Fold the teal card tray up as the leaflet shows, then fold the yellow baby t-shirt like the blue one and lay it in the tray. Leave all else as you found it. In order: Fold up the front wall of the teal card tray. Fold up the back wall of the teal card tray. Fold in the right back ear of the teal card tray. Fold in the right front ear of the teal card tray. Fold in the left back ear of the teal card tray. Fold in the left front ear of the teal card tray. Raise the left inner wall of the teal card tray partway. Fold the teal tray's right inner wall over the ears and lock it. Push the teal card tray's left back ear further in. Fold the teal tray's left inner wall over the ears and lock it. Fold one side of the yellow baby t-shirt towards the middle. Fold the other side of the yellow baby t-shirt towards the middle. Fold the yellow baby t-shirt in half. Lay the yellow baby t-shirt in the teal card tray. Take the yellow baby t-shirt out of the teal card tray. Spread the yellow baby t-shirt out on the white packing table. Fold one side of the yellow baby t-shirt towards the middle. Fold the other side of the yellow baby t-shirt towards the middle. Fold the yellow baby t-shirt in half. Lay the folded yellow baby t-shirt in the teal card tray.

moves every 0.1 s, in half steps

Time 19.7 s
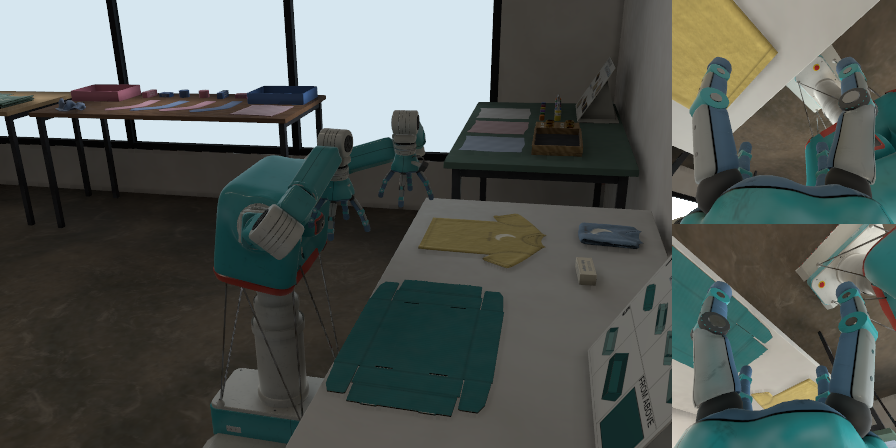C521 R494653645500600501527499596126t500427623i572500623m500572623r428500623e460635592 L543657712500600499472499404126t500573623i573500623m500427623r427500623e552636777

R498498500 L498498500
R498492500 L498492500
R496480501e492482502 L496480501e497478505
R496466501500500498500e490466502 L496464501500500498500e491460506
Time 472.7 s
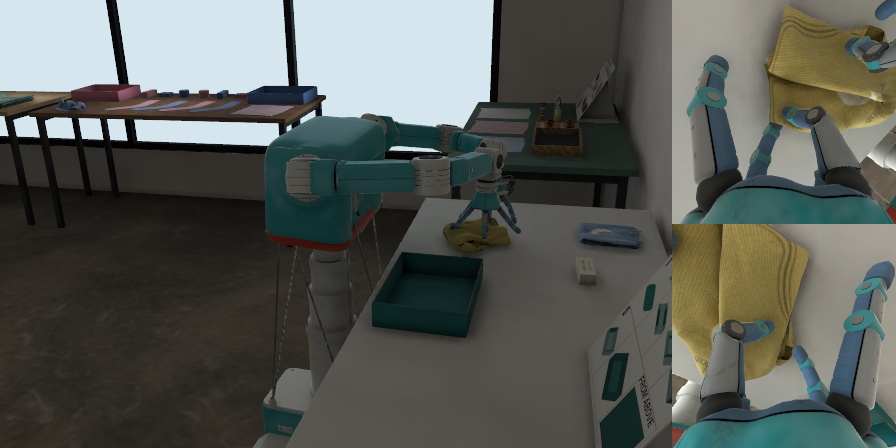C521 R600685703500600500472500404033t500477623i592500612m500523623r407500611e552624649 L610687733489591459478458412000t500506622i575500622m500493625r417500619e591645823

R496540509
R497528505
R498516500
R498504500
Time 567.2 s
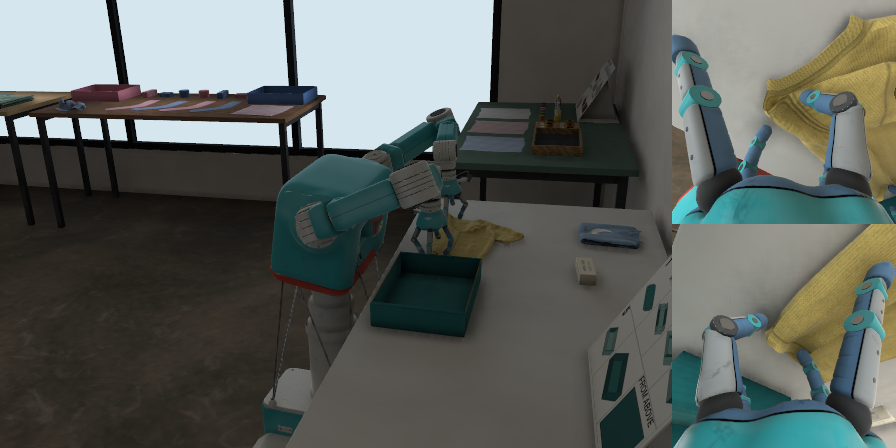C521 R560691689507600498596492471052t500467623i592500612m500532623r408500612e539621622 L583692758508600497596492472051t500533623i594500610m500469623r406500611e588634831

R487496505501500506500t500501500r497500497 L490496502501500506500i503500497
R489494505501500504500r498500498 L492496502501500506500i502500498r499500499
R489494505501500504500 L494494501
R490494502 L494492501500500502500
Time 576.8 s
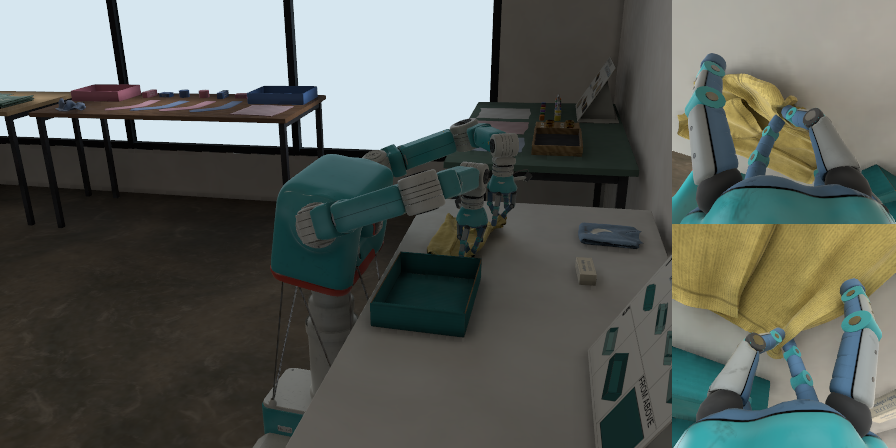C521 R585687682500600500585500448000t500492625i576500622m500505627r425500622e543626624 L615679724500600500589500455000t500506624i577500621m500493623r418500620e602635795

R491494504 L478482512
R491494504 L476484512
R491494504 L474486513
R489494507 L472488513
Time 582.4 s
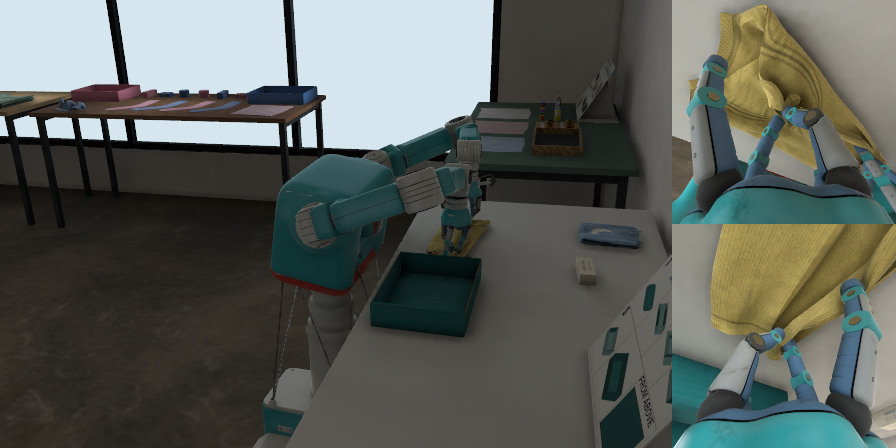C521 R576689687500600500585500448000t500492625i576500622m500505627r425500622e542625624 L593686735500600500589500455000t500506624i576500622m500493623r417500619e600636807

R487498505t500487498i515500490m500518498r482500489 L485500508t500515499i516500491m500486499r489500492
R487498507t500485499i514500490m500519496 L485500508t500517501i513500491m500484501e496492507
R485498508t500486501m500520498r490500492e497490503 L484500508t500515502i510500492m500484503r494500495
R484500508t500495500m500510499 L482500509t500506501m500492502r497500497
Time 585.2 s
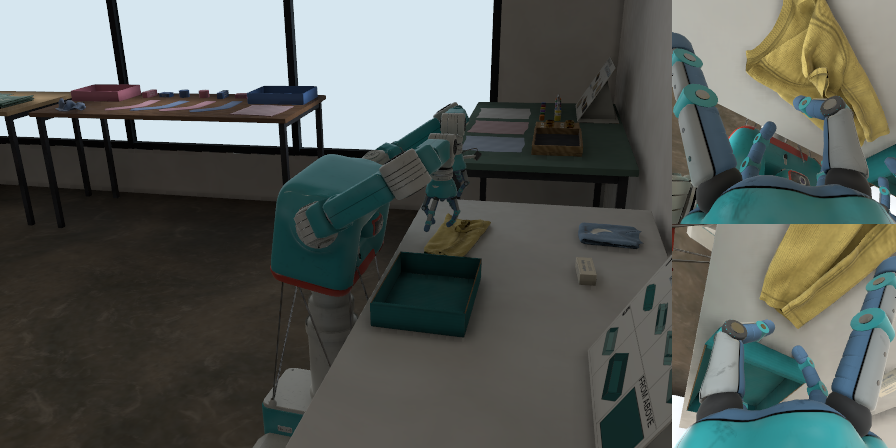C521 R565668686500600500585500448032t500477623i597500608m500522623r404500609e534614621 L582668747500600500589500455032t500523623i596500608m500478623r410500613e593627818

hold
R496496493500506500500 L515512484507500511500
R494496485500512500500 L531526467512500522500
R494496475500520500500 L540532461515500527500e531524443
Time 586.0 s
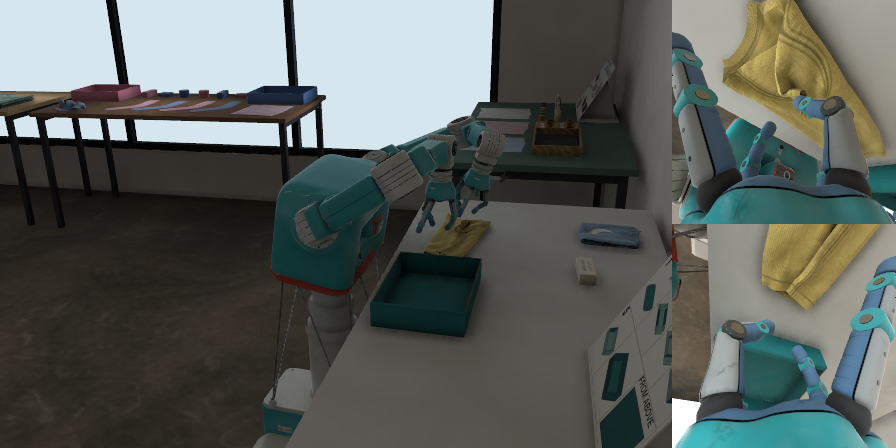C521 R563667678500600500571500429032t500477623i597500608m500522623r404500609e527613614 L594678736471595514585532458032t500523623i596500608m500478623r410500613e601635800

R489492466500526500500 L506532492
R488490468498526500500e472492480 L498532500
R490492468498526500500e473492482 L498528500
R489492466500526500500e470496479 L498520500
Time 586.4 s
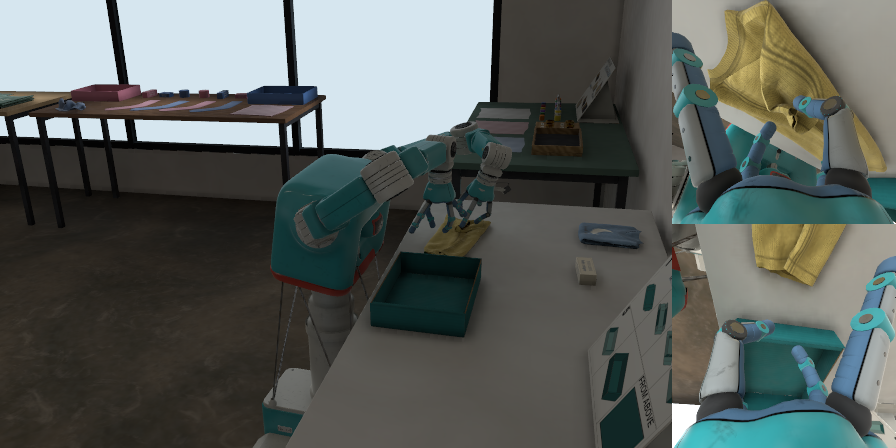C521 R561666670499600500555500417032t500477623i597500608m500522623r404500609e522612610 L595685735469594515584534458032t500523623i596500608m500478623r410500613e603639798

R489492466500526500500 L498512500
R489492466500528500500 L495506503
R490492468500528500500 L489500507
R490492468500526498500 L482498509
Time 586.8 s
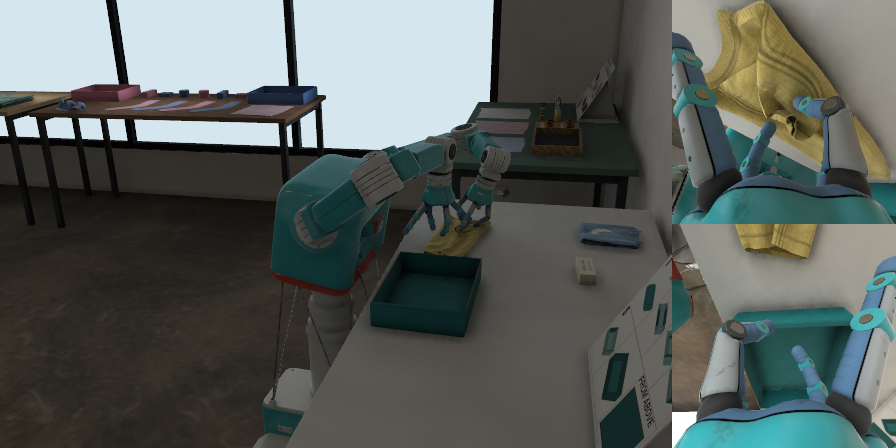C521 R559665663499600500540501408032t500477623i597500608m500522623r404500609e515612605 L595688735470594515584534458032t500523623i596500608m500478623r410500613e603640799

R489492466498526499500 L476496512
R489492466498526500500 L474498513
R489492466500526500500 L474498513
R490492468500526500500 L476496512
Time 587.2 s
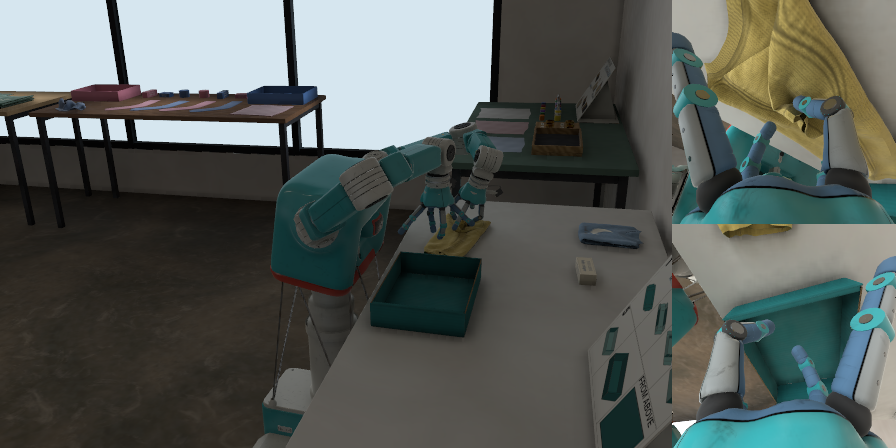C521 R557663656500600500521500402032t500477623i597500608m500523623r404500609e509613601 L590688737470594515584534458032t500523623i596500608m500478623r410500613e602640802

R490492468500528500500 L478496512
R492492467500528500500 L478496512
R491492465500526500500e470500489 L478496510
R489492466500526500500 L478496510
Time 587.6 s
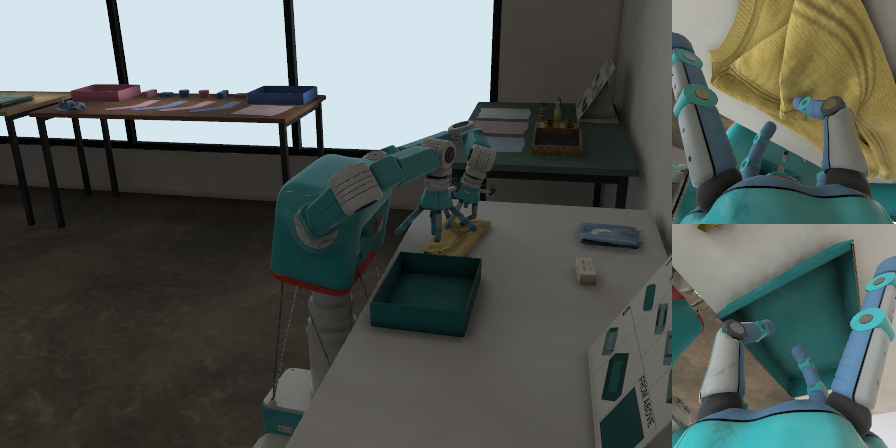C521 R556662649500600500501500400032t500477623i597500608m500523623r404500609e503614598 L585688740470594515584534458032t500523623i596500608m500478623r410500613e602639804

R489490466500526500500 L476496512
R489492466498526500500 L476496512
R490492468498526500500 L478496512
R491494473500522500500 L478494512
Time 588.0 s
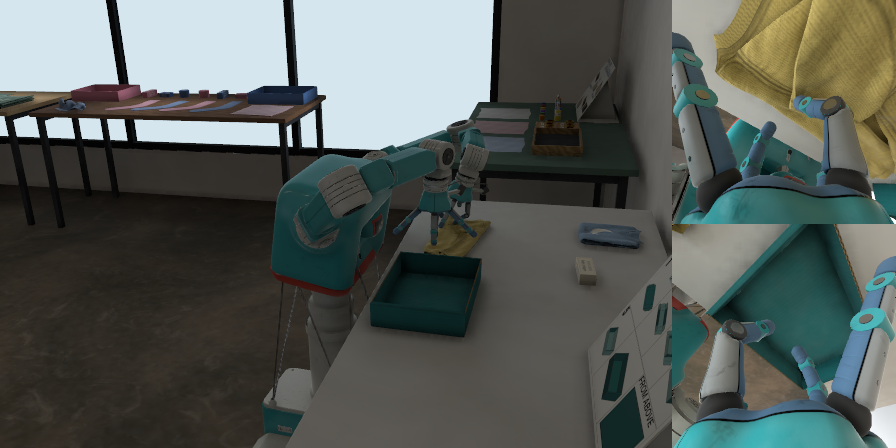C521 R554661640499600500479500402032t500477623i597500608m500523623r404500609e498615595 L580687742470594515584534457032t500523623i596500608m500478623r410500613e601639806

R493494481500516498500 L478492512
R496496491 L480492509
L484490508
L487486505
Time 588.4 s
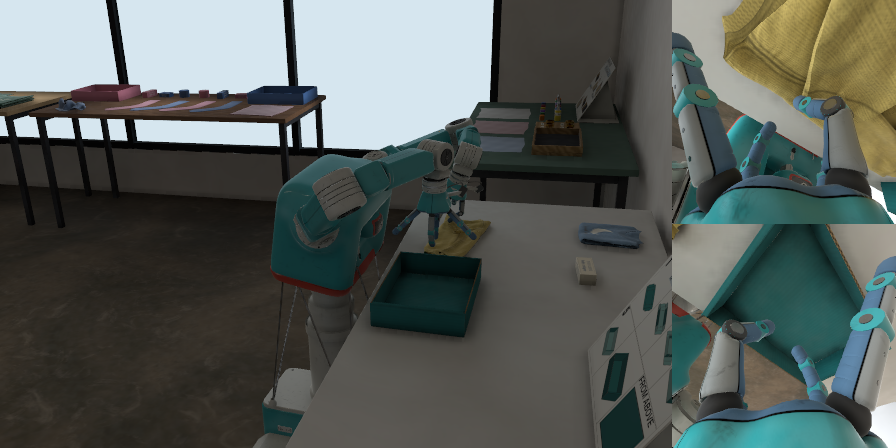C521 R553661638500600500472500404032t500477623i597500608m500523623r404500609e495616594 L576686744470594515584534457032t500523623i596500608m500478623r410500613e600638808

L490480502
L490474502
L493468504
L495462503
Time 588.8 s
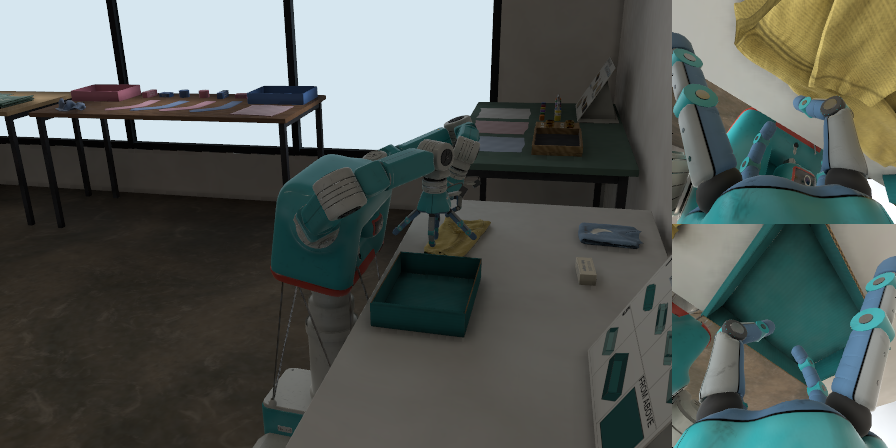C521 R553661638500600500472500404032t500477623i597500608m500523623r404500609e496616594 L574682745470594515584534457032t500523623i596500608m500478623r410500613e599635809

L496462501
L496474501
hold
hold
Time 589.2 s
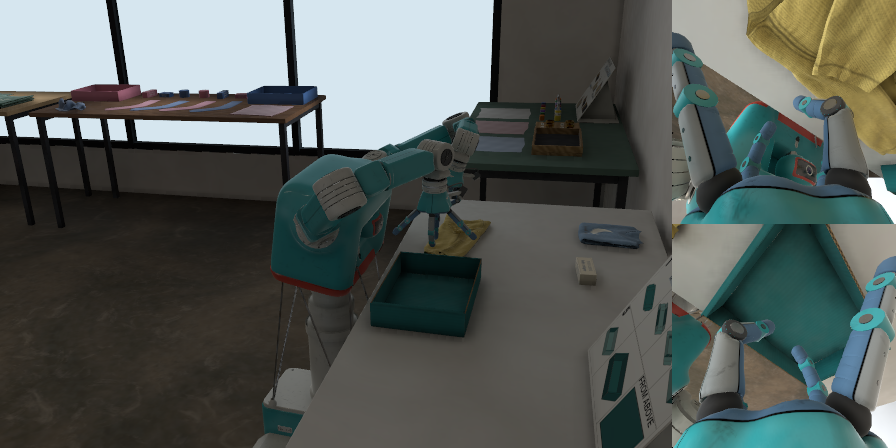C521 R553661638500600500472500404032t500477623i597500608m500523623r404500609e496616594 L574676745470594515584534458032t500523623i596500608m500478623r410500613e598633809

hold
L500496490498506500500t500502500m500497501
L499492480496512499500
L499490469493520498500t500502500m500497500e505490470
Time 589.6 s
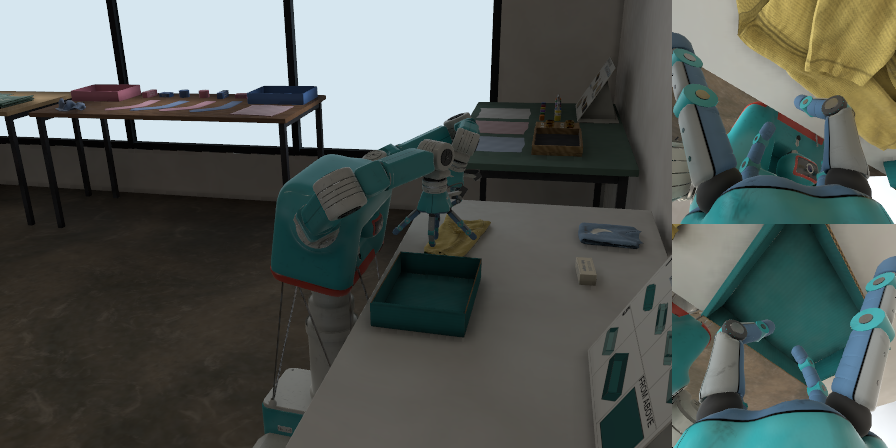C521 R553661638500600500472500404032t500477623i597500608m500523623r404500609e496616594 L574676742471595515581533452035t500524623i596500608m500476624r410500613e599633806

L499490463491526496500m500499500e507494461
L498490459489528497500e508500459
L498492457489528497500e506498459
L498492457489528497500e504496460
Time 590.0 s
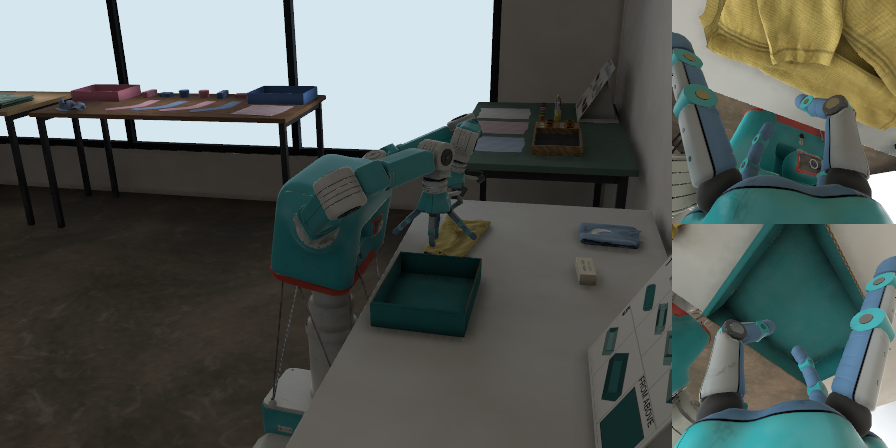C521 R553661638500600500472500404032t500477623i597500608m500523623r404500609e496615594 L574674733476596513570526433037t500525623i596500608m500475623r410500613e600632798

L496492460489530497500e505502462
L496494460488530495500
L496494460488528495500
L494494460489528497500
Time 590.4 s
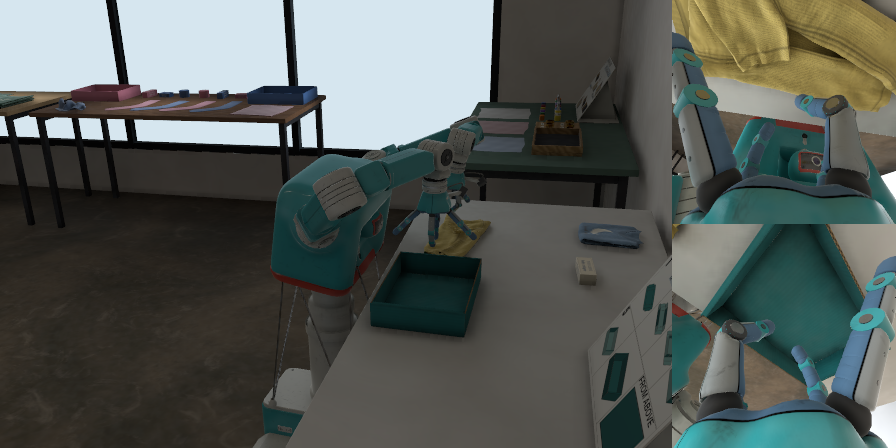C521 R553661638500600500472500404032t500477623i597500608m500523623r404500609e496616594 L574673724482598510554518418037t500525623i596500608m500475623r409500613e601632789

L494496460489528497500
L494498460489528497500
L494496458489528497500
L492496459489530497500
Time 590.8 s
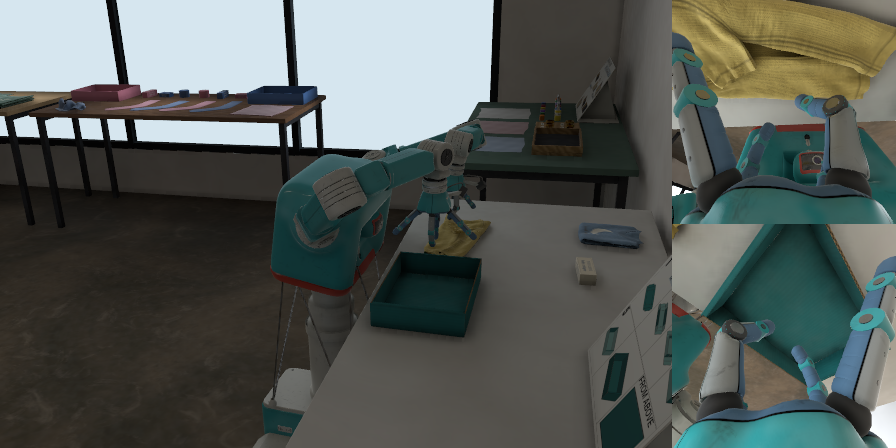C521 R553661638500600500472500404032t500477623i597500608m500523623r404500609e496616594 L573673715486599506536510407037t500525623i596500608m500475623r409500613e601633781

L490498459491530496500
L489500457495530495500
L489500455495530495500
L488502452495530495500
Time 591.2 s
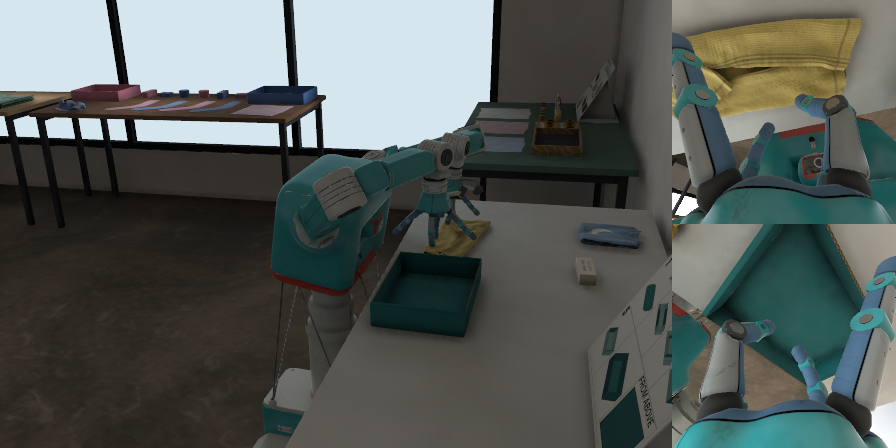C521 R553661638500600500472500404032t500477623i597500608m500523623r404500609e496616594 L571674705490599504514505401037t500525623i596500608m500475623r409500613e600634772

L487504450497530495500
L487506450497530495500
L488508452497530495500
L487508456495530495500
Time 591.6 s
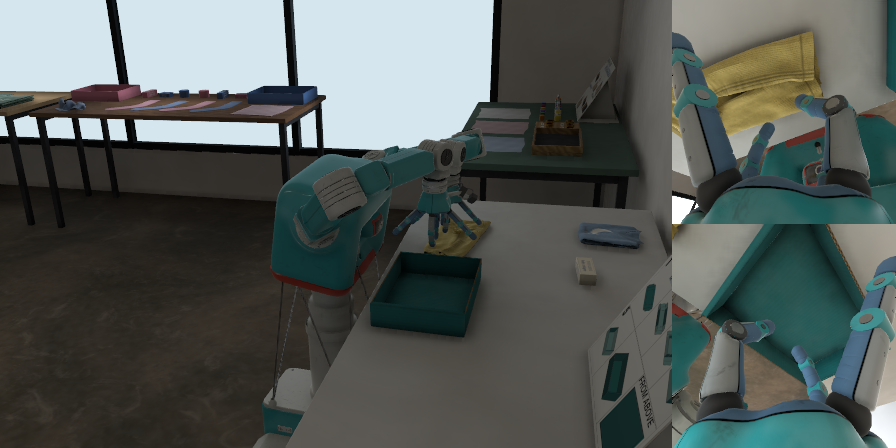C521 R553661638500600500472500404032t500477623i597500608m500523623r404500609e496616594 L569676694495600503491503400037t500525623i596500608m500475623r409500613e597635760

L487510458495530495500
L491512463495530495500
L493512471497530495500
L495514479497528497500
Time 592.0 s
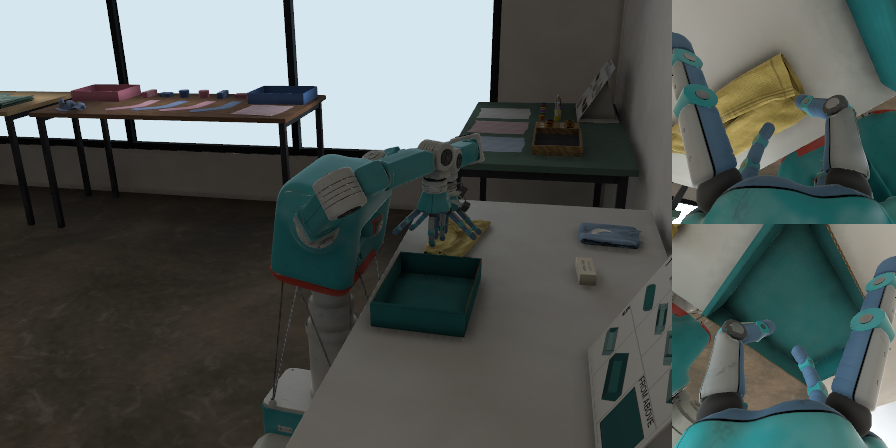C521 R553661638500600500472500404032t500477623i597500608m500523623r404500609e496616594 L567678687499600501469501405037t500525623i596500608m500475623r409500613e595637753

L494520485497528497500
L498538492497520497500
L499554496498510499500
L500550498500504500500
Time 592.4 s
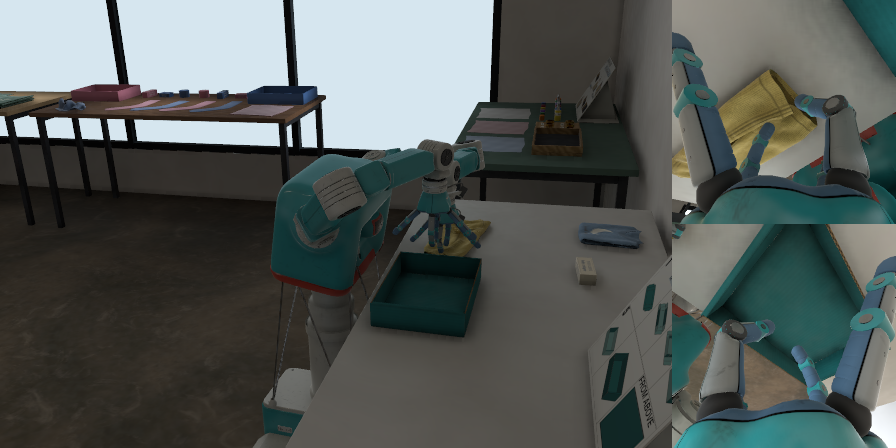C521 R553661638500600500472500404032t500477623i597500608m500523623r404500609e496616594 L567688685500600500458500409037t500525623i596500608m500475623r409500613e595642751

L498534500500502500500
L498516500
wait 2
L498498500
hold
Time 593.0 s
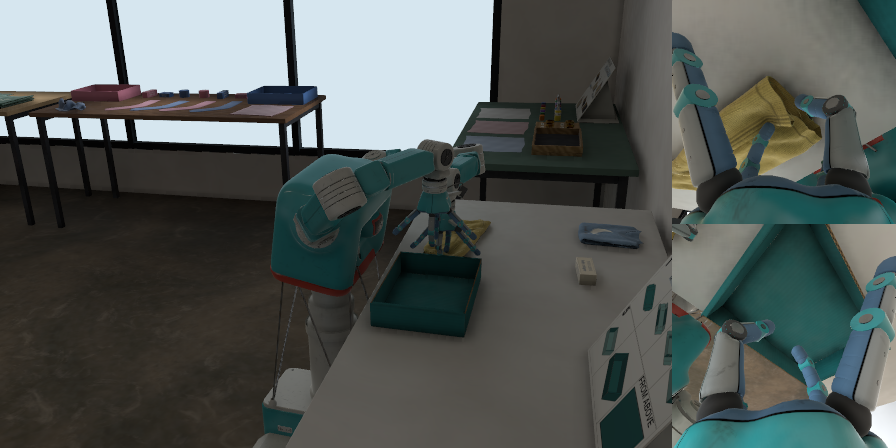C521 R553661638500600500472500404032t500477623i597500608m500523623r404500609e496616594 L567692685500600500457500410037t500525623i596500608m500475623r409500613e596644751

L498500500
L498502500
L499504502
L499504502
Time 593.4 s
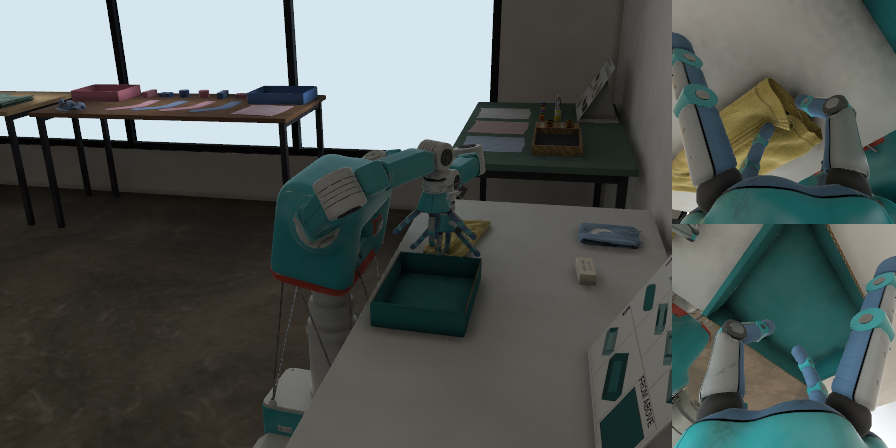C521 R553661638500600500472500404032t500477623i597500608m500523623r404500609e496616594 L567692685500600500457500410037t500525623i596500608m500475623r409500613e596645751

L498504500
L498506500
L498506500m500499500
hold
hold
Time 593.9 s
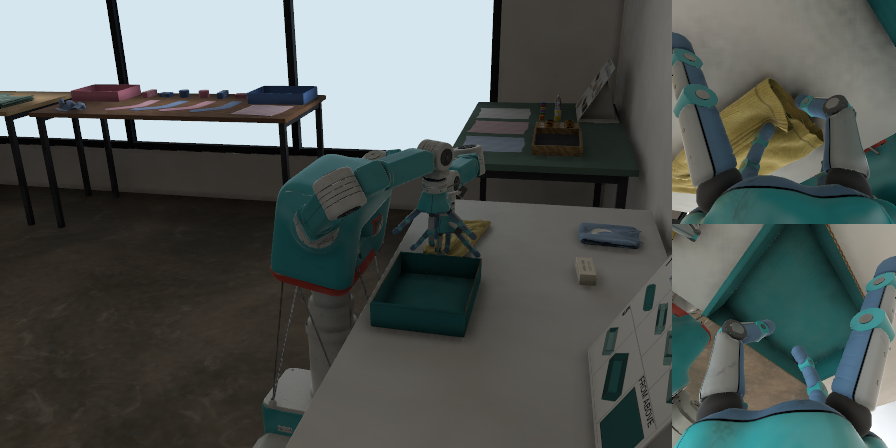C521 R553661638500600500472500404032t500477623i597500608m500523623r404500609e496615594 L567693685501600500457500410036t500525623i596500608m500476622r409500613e596645751

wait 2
L498502500t500494500m500502501r494500495
L501502504m500503501
L501502506t500494500
L501502506t500494500m500503501
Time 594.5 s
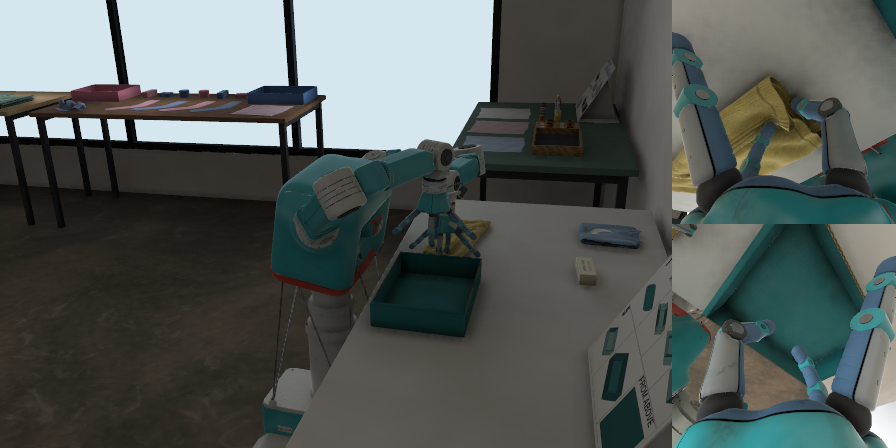C521 R553661638500600500472500404032t500477623i597500608m500523623r404500609e496616594 L567693686501600500457500410027t500519623i596500608m500479622r405500609e596645752

L501502506t500494500m500502501
L501504506t500494499m500502501
L501504506t500494499m500502501
L501502506t500495500m500502502
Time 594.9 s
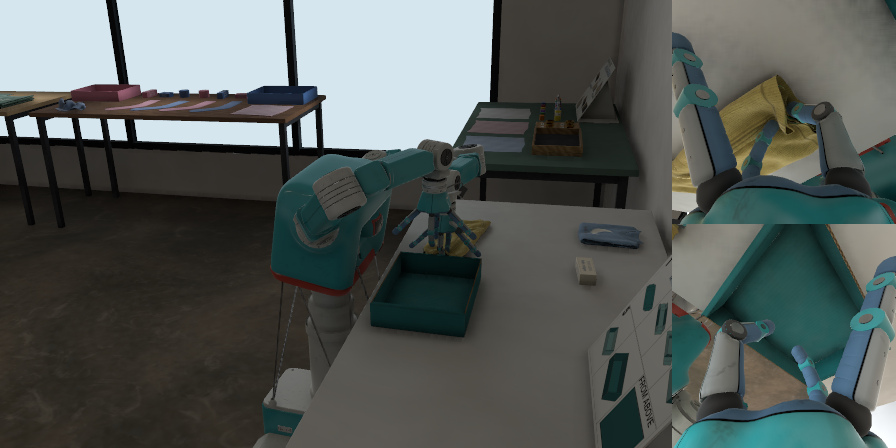C521 R553661638500600500472500404032t500477623i597500608m500523623r404500609e496616594 L568694687501600500457500410016t500512623i596500608m500483621r404500609e597645753

L501502506t500496500m500501502
L501504506t500496500m500501502
L501504506t500495500m500502502
L501504506t500495500m500502502
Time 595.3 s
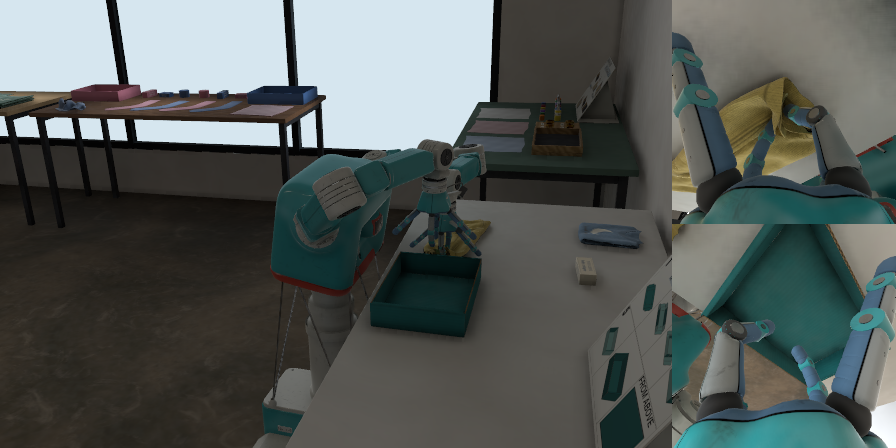C521 R553661638500600500472500404032t500477623i597500608m500523623r404500609e496616594 L568693688501600500457500410007t500508624i596500608m500488622r404500609e597646754

L501504506t500494499m500502501
Lt500497499m500499501
Lt500488493i499500501m500511494r501500501
L499504502t500481487i496500503m500521486r504500503
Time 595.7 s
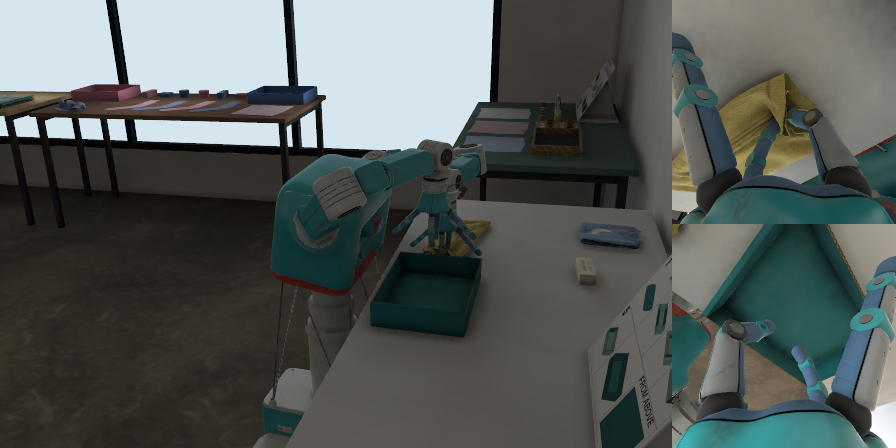C521 R553661638500600500472500404032t500477623i597500608m500523623r404500609e496616594 L569693688500600500457500410002t500506624i596500609m500490621r404500609e597646755

Lt500476482i493500505m500528479r507500505
Lm500527481
Li495500504r505500504
Li494500504r506500504
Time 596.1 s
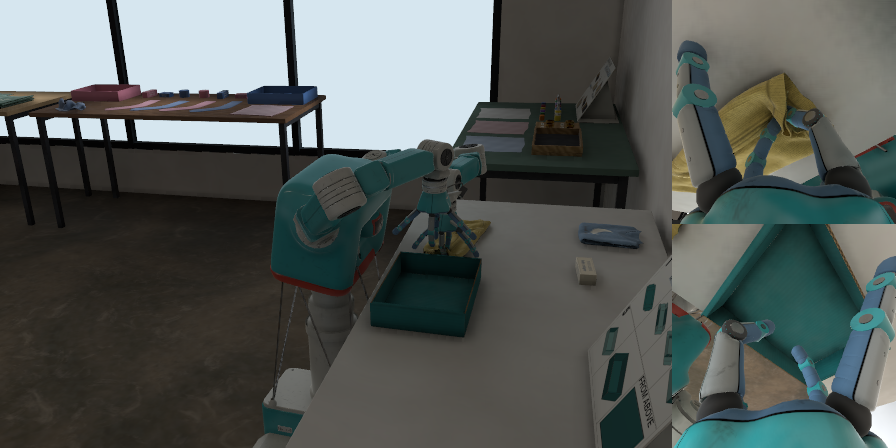C521 R553661638500600500472500404032t500477623i597500608m500523623r404500609e496616594 L569694688500600500457500410001t500505624i589500614m500491621r411500614e598646755

hold
Li494500504r506500504
Li494500503r506500503
L500500502i494500503r506500503
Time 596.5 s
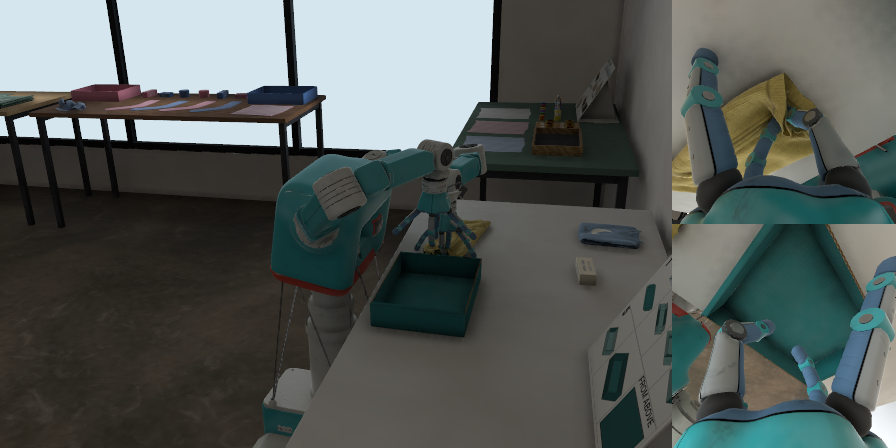C521 R553661638500600500472500404032t500477623i597500608m500523623r404500609e496616594 L569694688500600500457500410001t500505624i581500619m500491621r419500619e598646755

L500490502i494500503r506500503
L499478504499500502500i496500502r505500502
L500470506497500503500i496500502r504500502
L502464508494500501500
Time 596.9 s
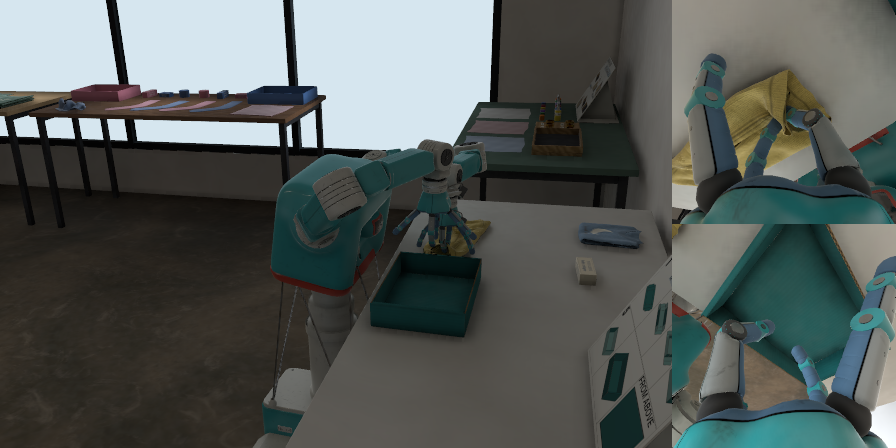C521 R553661638500600500472500404032t500477623i597500608m500523623r404500609e496616594 L569689689499600498457498410001t500505624i576500621m500491621r424500621e598644756

L502460510492500502500
L505458513491500504500
L506456517487500507500
L507456521485500508500
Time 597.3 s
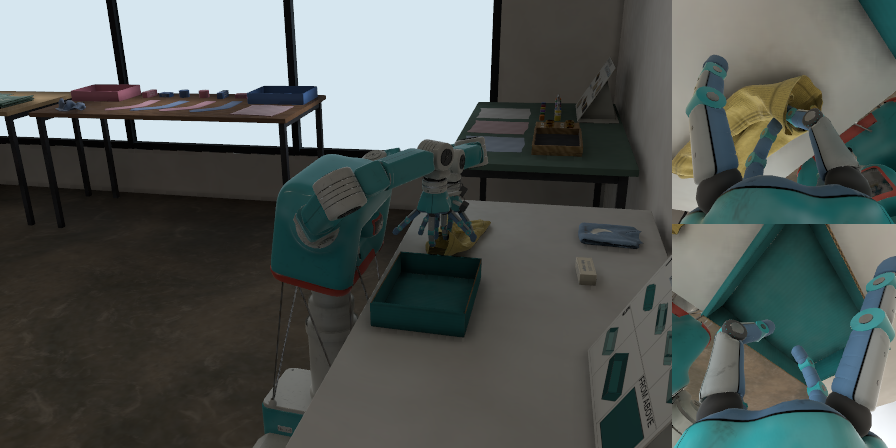C521 R553661638500600500472500404032t500477623i597500608m500523623r404500609e496616594 L570680692495599490457489410001t500505624i575500622m500491621r425500622e600642762

L509456527485500508500
L512456530485500508500
L513458534485500508500
L514460538484500508500
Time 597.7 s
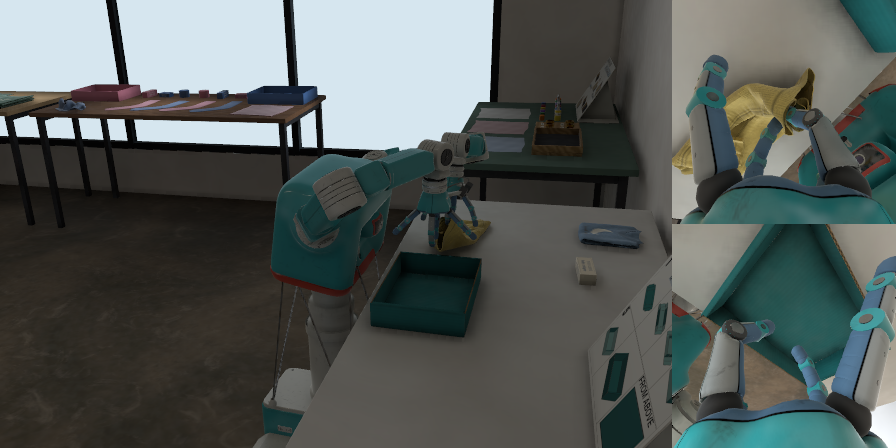C521 R553661638500600500472500404032t500477623i597500608m500523623r404500609e496616594 L573672699490597479458476412001t500506624i575500622m500491621r425500622e602641773

L515464542484500508500
L517468543484500508500
L517474543482500509500
L519478545482500509500
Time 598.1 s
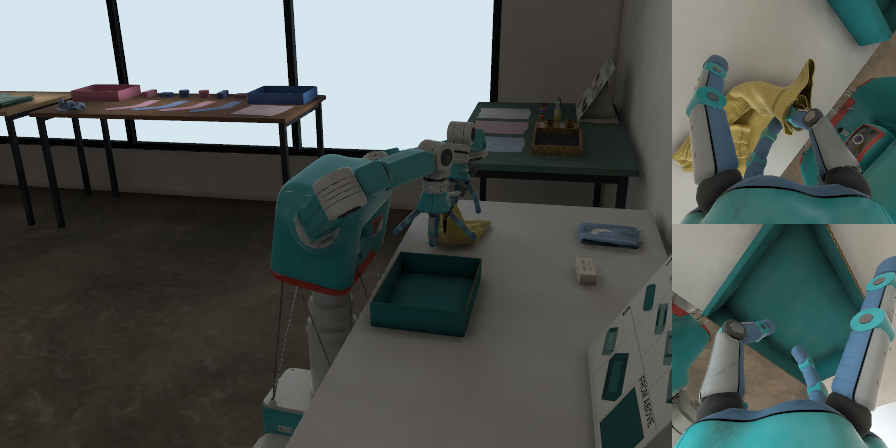C521 R553661638500600500472500404032t500477623i597500608m500523623r404500609e496616594 L577665708484593466460462416001t500506624i575500622m500492620r425500622e604643788

L520482547482500509500
L518486549482500509500
L518490549482500509500
L518492547484500508500
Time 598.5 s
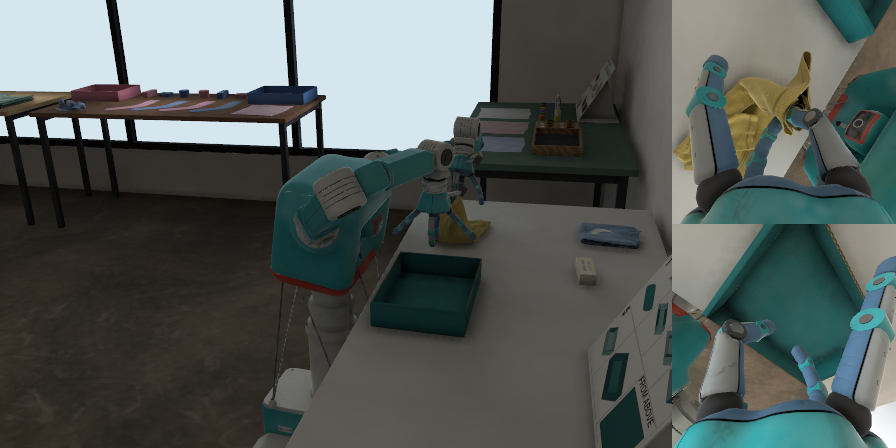C521 R553661638500600500472500404032t500477623i597500608m500523623r404500609e496616594 L581663718478586453463448423000t500506624i575500622m500492620r425500622e603649804

L512494530489500507500
L503496512
hold
hold
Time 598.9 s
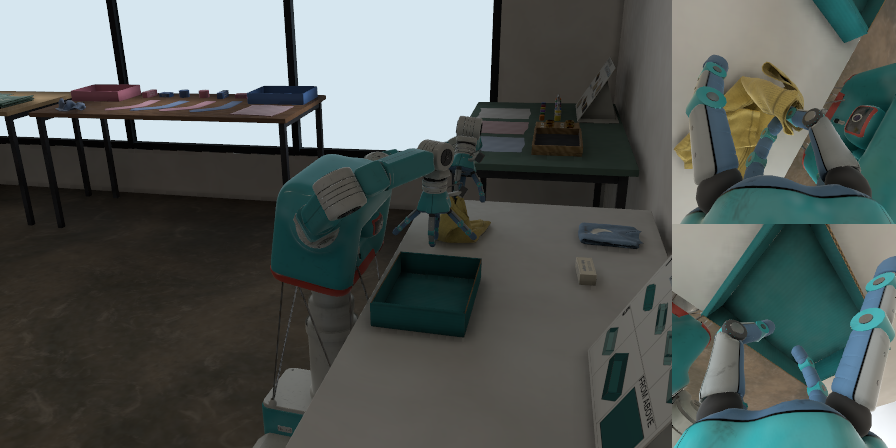C521 R553661638500600500472500404032t500477623i597500608m500523623r404500609e496616594 L582663720477584451464445424000t500506624i575500622m500492620r425500622e602652810

hold
hold
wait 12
L491500480507500496500
L482502459515500492500
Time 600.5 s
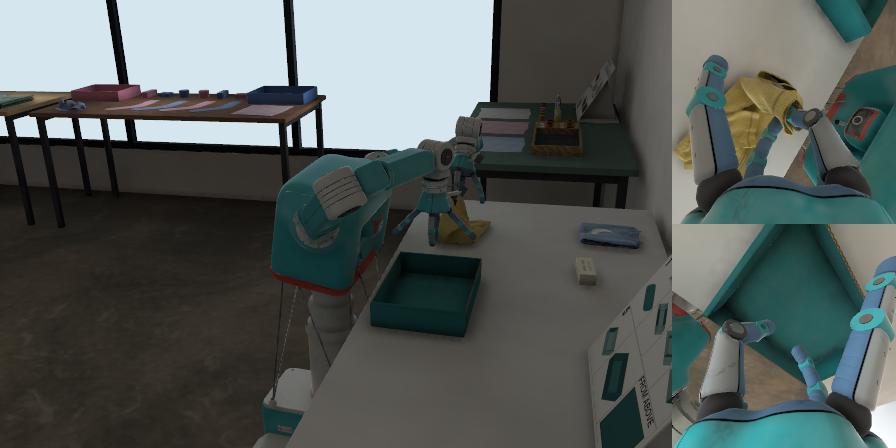C521 R553661638500600500472500404032t500477623i597500608m500523623r404500609e496616594 L582663719477585452464447423000t500506624i575500622m500492620r425500622e603651808

L477504450518502489500
L476508452518500489500
L476510454518500491500
L478512454518500491500
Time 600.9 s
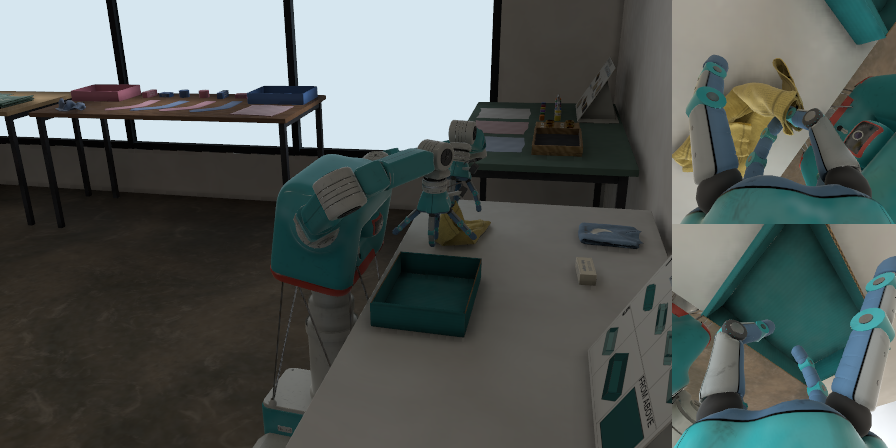C521 R553661638500600500472500404032t500477623i597500608m500523623r404500609e496615594 L577666707484593467460463416000t500506624i575500622m500492620r425500622e605645791

L481518457518500489500
L480522460516500490500
L480528460516500492500
L482534461516500492500
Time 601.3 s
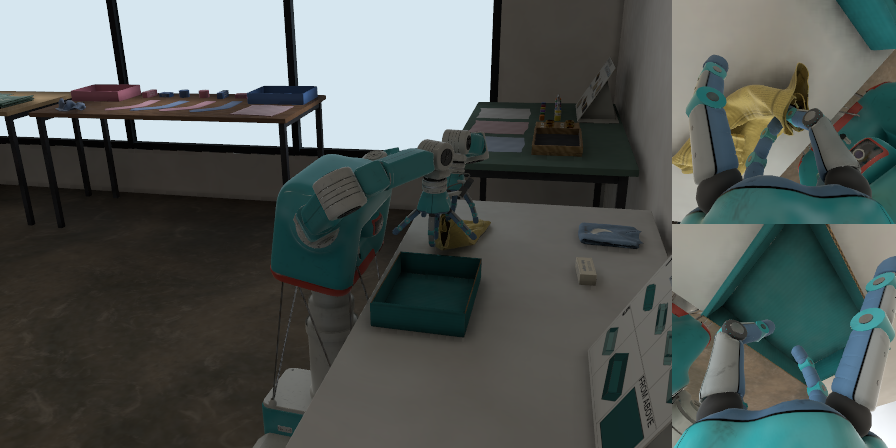C521 R553661638500600500472500404032t500477623i597500608m500523623r404500609e496615594 L573672698490597479458477412001t500506624i575500622m500492621r425500622e603641776

L483538465516500492500
L484538469515500492500
L487538472515500492500
L488536478513500493500
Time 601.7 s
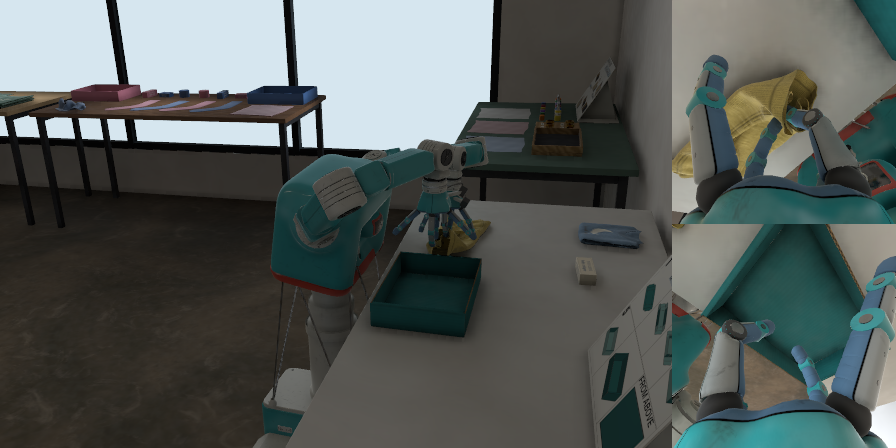C521 R553661638500600500472500404032t500477623i597500608m500523623r404500609e496616594 L570681692495599491457489410001t500506624i575500622m500491621r425500622e600642764

L493522487507500494500
hold
hold
hold
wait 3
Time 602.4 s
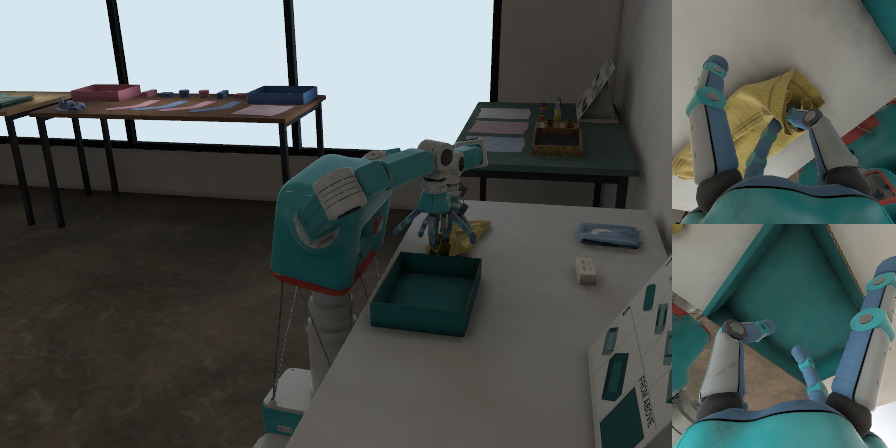C521 R553661638500600500472500404032t500477623i597500608m500523623r404500609e496616594 L570683691497600492457492410001t500506624i575500622m500491621r425500622e599642761

hold
hold
hold
hold
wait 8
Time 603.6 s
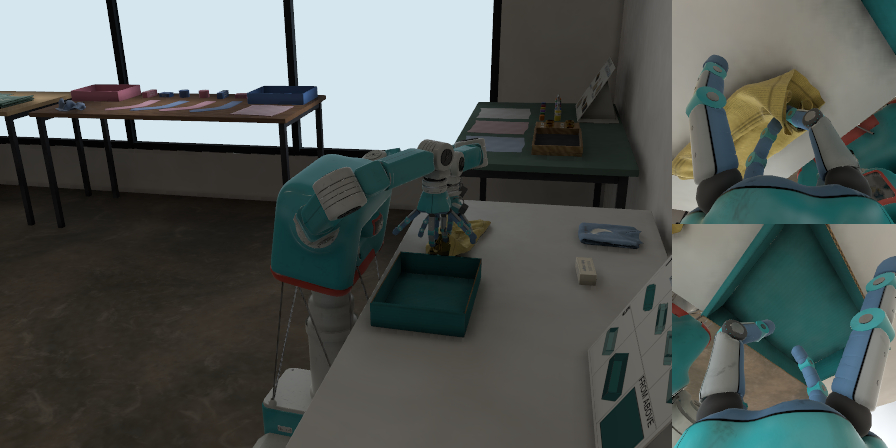C521 R553661638500600500472500404032t500477623i597500608m500523623r404500609e496616594 L570683691497600492457492410001t500506624i575500622m500491621r425500622e599642761

hold
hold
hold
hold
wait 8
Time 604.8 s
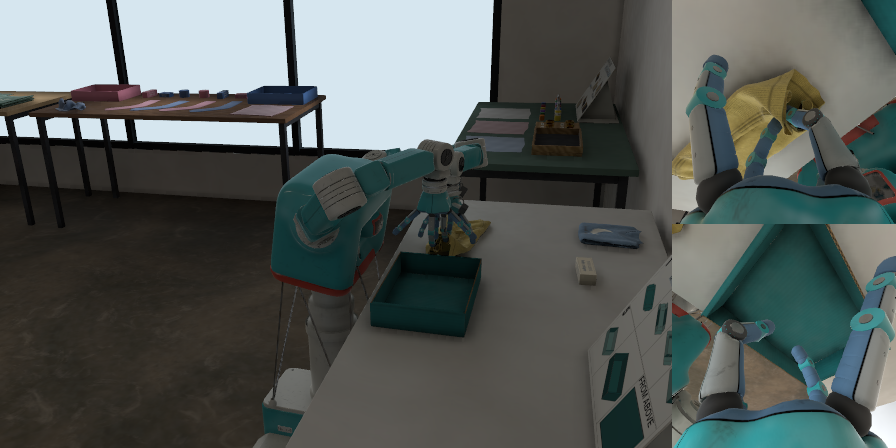C521 R553661638500600500472500404032t500477623i597500608m500523623r404500609e496616594 L570683691497600492457492410001t500506624i575500622m500491621r425500622e599642761

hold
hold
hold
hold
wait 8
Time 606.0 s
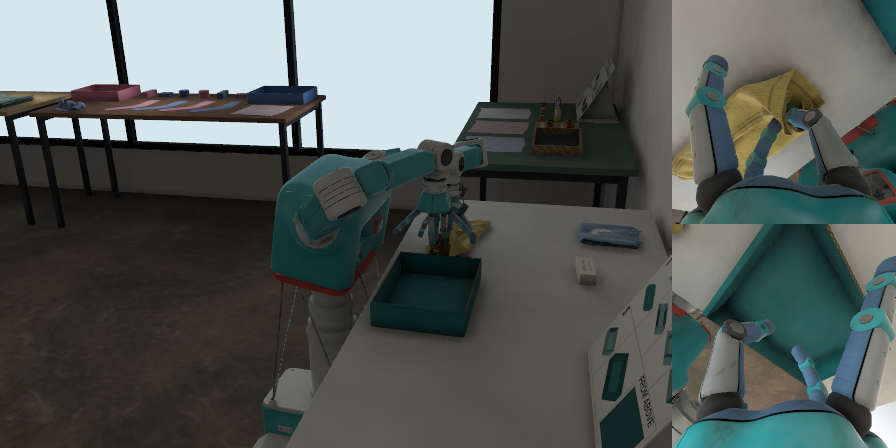C521 R553661638500600500472500404032t500477623i597500608m500523623r404500609e496616594 L570683691497600492457492410001t500506624i575500622m500491621r425500622e599642761

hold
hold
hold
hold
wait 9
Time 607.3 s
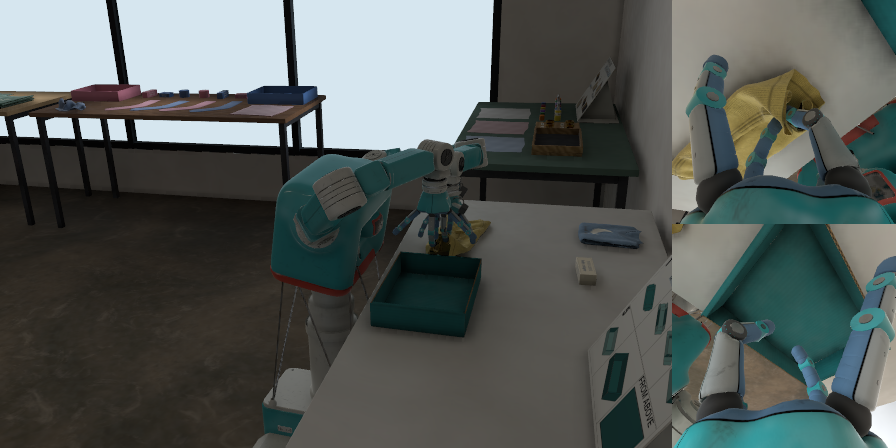C521 R553661638500600500472500404032t500477623i597500608m500523623r404500609e496616594 L570683691497600492457492410001t500506624i575500622m500491621r425500622e599642761

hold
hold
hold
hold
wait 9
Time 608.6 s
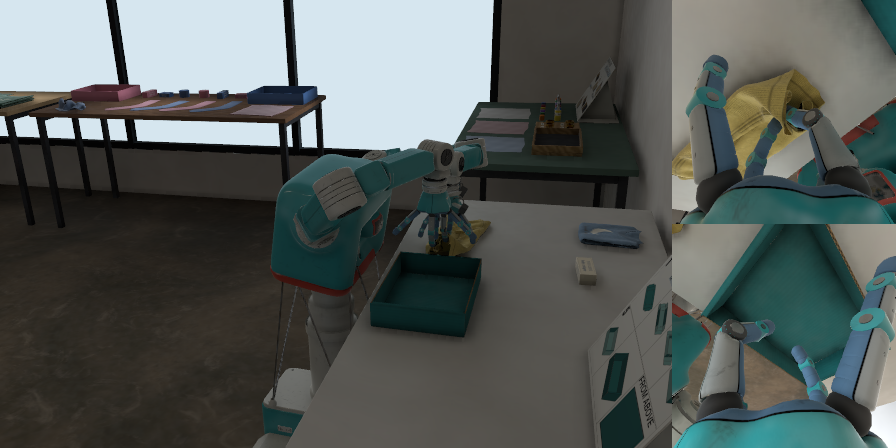C521 R553661638500600500472500404032t500477623i597500608m500523623r404500609e496616594 L570683691497600492457492410001t500506624i575500622m500491621r425500622e599642761

L496502499509500496500
L493508496515500494500
L490512494511500495500
L493512496
